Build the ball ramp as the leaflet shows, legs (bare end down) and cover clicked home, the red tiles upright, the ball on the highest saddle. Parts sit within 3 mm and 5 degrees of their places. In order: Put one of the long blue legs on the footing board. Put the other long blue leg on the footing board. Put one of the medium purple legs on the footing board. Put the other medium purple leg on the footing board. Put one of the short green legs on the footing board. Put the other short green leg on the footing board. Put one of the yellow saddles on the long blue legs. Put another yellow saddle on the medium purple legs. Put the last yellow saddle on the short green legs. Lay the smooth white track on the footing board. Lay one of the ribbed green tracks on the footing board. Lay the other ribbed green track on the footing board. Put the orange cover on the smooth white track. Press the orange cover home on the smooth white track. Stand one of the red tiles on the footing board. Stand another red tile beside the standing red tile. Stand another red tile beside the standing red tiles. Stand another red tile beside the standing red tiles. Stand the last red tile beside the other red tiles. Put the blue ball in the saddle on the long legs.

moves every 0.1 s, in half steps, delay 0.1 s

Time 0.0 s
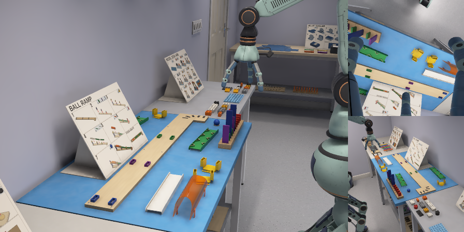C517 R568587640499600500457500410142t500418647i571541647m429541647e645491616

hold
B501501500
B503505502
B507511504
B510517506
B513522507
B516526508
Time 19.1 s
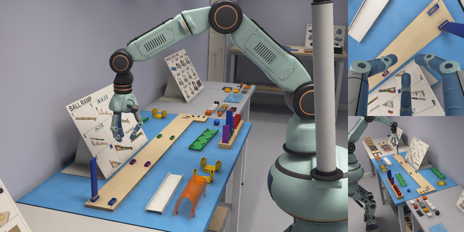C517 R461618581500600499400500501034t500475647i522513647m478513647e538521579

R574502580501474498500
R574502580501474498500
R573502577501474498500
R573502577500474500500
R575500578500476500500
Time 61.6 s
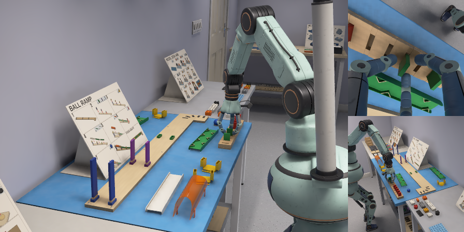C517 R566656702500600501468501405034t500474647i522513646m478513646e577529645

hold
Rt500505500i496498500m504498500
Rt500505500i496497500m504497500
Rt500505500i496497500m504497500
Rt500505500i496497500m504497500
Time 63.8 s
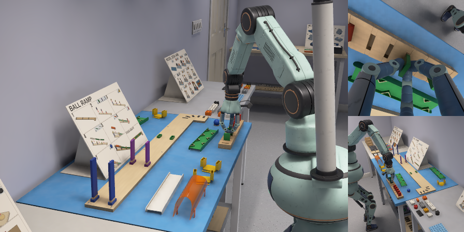C517 R566656702500600501468501405002t500489646i505506644m495506645e577529645

R494462500500504500500
R472458500500516500500
R450464502500528500500
R437478502498534499500
R433492502500536500500
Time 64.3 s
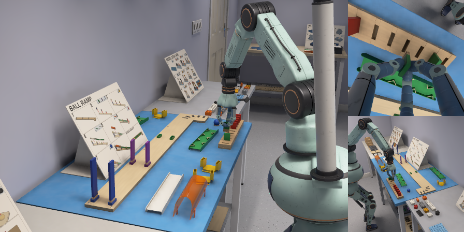C517 R561647702500600502458502409002t500489646i505506644m495506645e576525641

R434502500500536500500
R434502500499536502500
R434502500499536502500
R434502500500536500500
R435504503500536500500
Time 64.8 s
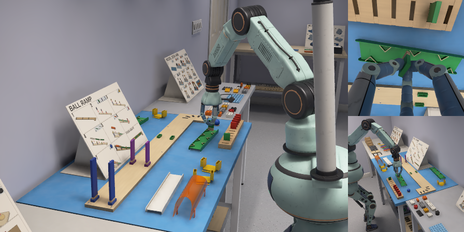C517 R542647702500600501430501429002t500489646i505506644m495506645e568529640

R433504502500536500500
R435502503499536502500
R434504500499536502500
R434504500500536500500
R434504500500538500500
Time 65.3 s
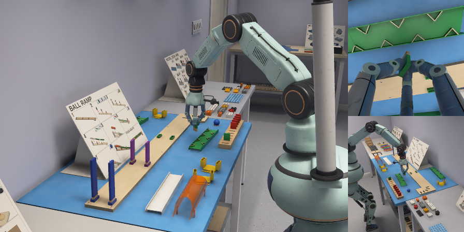C517 R524647702500600500410500457002t500489646i505506644m495506645e560536640

R434502500500536500500
R434502500500536500500
R435504503499536502500
R433504502499536502500
R433504502500536500500
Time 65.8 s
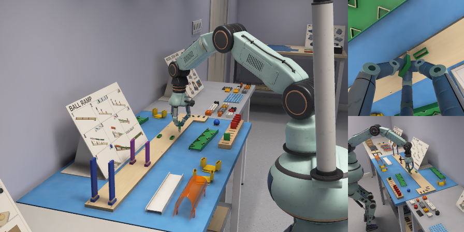C517 R506648702500600500400500490002t500489646i505506644m495506645e551546640

R434504500500536500500
R437504502500534500500
R444506502500530500500
R459506501500524500500
R472504500499516502500
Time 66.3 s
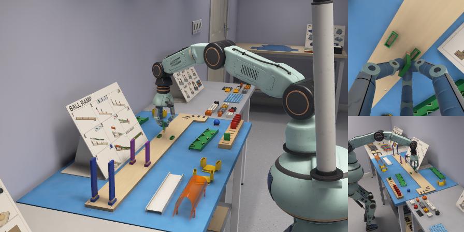C517 R489649702501600499403501522002t500489646i505506644m495506645e544562641

R485500501501510503500
R491502501
R496500500
R500500500500500500500
hold
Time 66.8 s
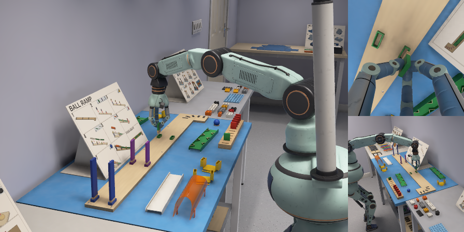C517 R484650702500600499405500531002t500489646i505506644m495506645e542568641

R500500500
R499502502
R502510501501500498500
R504518501
R502520501499498497500
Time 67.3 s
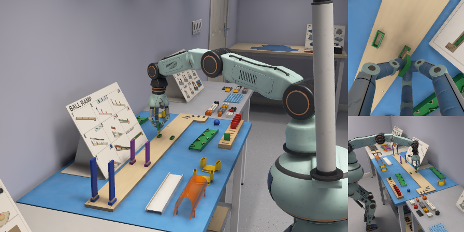C517 R485650702500600499405500531002t500489646i505506644m495506645e542568641

R502520501
R500518500500500500500
R500516500
R500518500
R500522500
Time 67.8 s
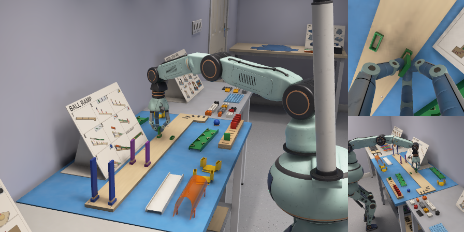C517 R485655703501600499405501530002t500489646i505506644m495506645e542572641

R500522500
hold
R500512500
R500504500m527481474
R500498500
R500492500
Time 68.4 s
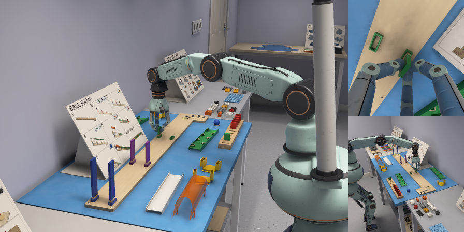C517 R485655702501600499405501530002t500489646i505506644m495506645e542572641

hold
hold
Rt500521488i480485483m522485482
Rt500507496i492495495m508494495
Rt500499500i501501500m499501500
R500494500t500497500i503502500m498502500
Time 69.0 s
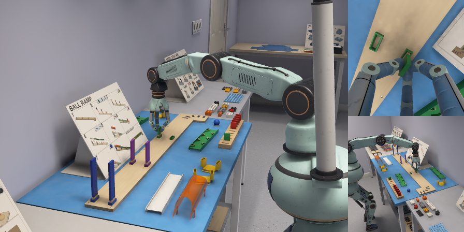C517 R485655703501600499405501530004t500488646i505507644m494506645e542572641

Rt500496499i504502499m496502499
Rt500490499i510504501m490504500
Rt500490500i511504502m489504501
Rt500494501
Ri506501502
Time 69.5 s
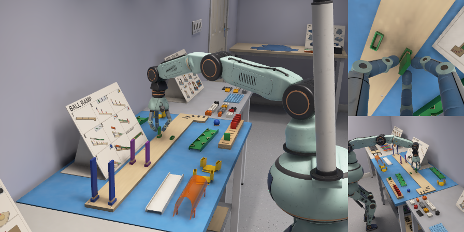C517 R485654703501600499405501530025t500477646i515511645m484511646e542571641

Ri503500501m497500501
hold
Ri501500500
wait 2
R500480500
R503460499500498500500t500498500i502501500m498501500
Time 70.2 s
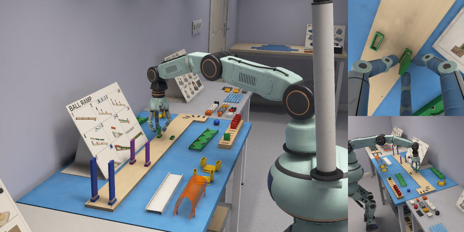C517 R485654702501600499405502530030t500477647i520511647m480511647e542571641

R519450496500488500500
R540452492500478500500i502501500
R554468489500470500500m499501500
R561488485500464500500
R562500483500462500500
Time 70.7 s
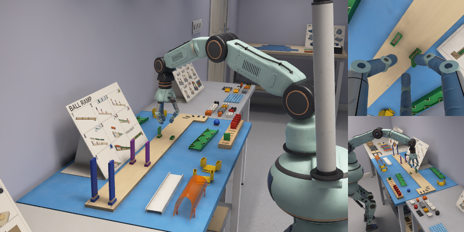C517 R494643701501600500401501512034t500475647i522513647m478512647e546554639

R563502486500462500500
R563502486498464499500
R563502486498464499500
R563502486500462500500
R563502486500462500500
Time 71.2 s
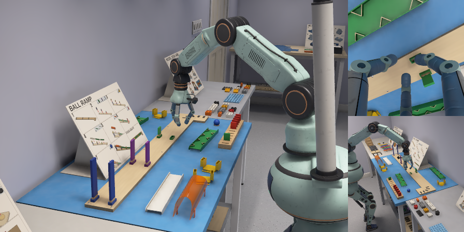C517 R511644697501600500403501477035t500475647i522513647m478513647e553538637

R563502486500464500500
R563502486500464500500
R564502484500462500500
R561502485500462500500
R563502486500464500500
